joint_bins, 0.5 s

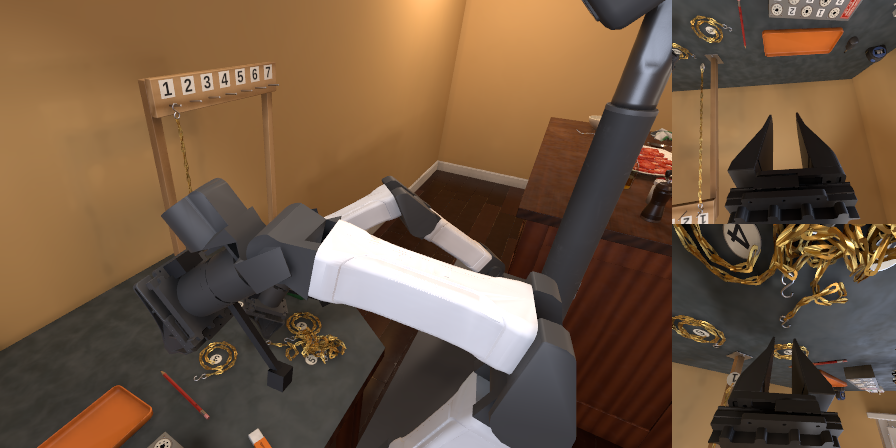R joints 42 54 63 33 90 -2, 477 78 825, 37 34 -87, -70 71 -1, 24. L joints -11 -22 103 48 90 -3, 372 361 1112, 76 14 -63, -15 99 4, 32. Camera 30 572 1497, 42 -76 -50, -86 -50 4

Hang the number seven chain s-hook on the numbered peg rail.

128 132 132 125 136 150 82 128 128 128 128 128 128 107
